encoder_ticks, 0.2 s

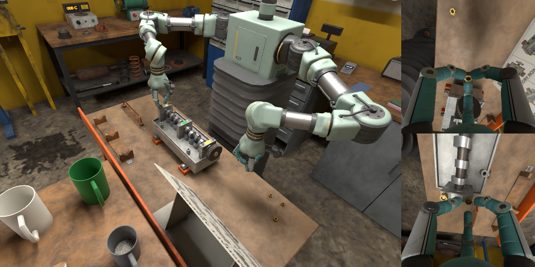R joints 91 44 -100 115 -123 98 -118, 444 -197 197, 0 0 -100, 94 -34 0, 27, tips 0 -22 147, 18 11 147, -19 10 147. L joints 75 65 -89 126 -134 101 76, 376 311 155, 0 0 -100, 69 72 0, 9, tips 0 13 131, 11 -6 131, -11 -6 131. Torso joints 495. Base. Camera 885 609 780, -50 -57 -65, -77 63 5
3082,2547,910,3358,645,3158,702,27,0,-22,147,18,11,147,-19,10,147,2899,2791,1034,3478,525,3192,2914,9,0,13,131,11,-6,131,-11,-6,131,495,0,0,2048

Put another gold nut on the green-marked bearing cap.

3082,2547,910,3358,644,3158,703,28,0,-22,147,19,11,147,-19,10,147,2941,2658,1053,3513,520,3282,2997,0,0,6,126,0,0,123,0,0,123,495,0,0,2048
